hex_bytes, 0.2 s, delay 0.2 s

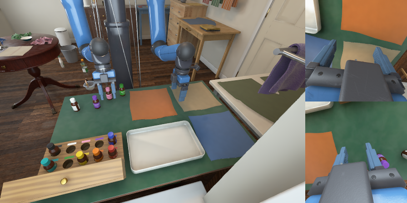R -201 443 521, 8 94 -34, -97 0 -24, 46. L 146 457 580, 0 100 0, -25 0 97, 94. Base. Camera 569, 2 67 74, 100 -3 0

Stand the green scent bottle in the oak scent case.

62972974D80080080081C800800800800800800000800800800
